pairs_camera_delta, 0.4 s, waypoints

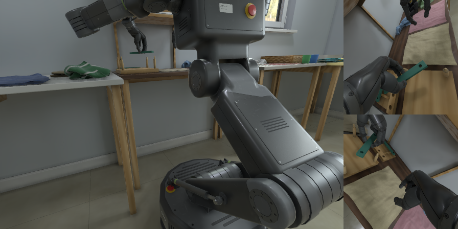R 40 -441 1043, 3 95 32, -72 -20 66, 18, tips 15 24 124, 15 70 126, 7 44 74, -10 41 66, -21 39 59. L -189 -395 1005, 3 95 32, -50 29 -82, 17, tips 15 -31 124, 23 -63 125, 6 -62 125, -10 -42 56, -22 -42 51. Base. Camera 848, -3 -95 -32

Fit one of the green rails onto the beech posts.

R: position x=+0 y=+0 z=+0 grip=-1 thumb thumb_x=+0 thumb_y=+0 thumb_z=+0 index index_x=+1 index_y=-1 index_z=+0 middle middle_x=+0 middle_y=+0 middle_z=+0 little little_x=+0 little_y=+0 little_z=+0 | L: position x=+28 y=+5 z=-14 rotation rx=+0.3 ry=+16.2 rz=+5.4 grip=-15 thumb thumb_x=+2 thumb_y=-18 thumb_z=-7 index index_x=-1 index_y=+11 index_z=-4 middle middle_x=+0 middle_y=+9 middle_z=-4 ring ring_x=+0 ring_y=+0 ring_z=+0 little little_x=+0 little_y=+0 little_z=+0 | base forward=+0 left=+0 turn_left=+0.0
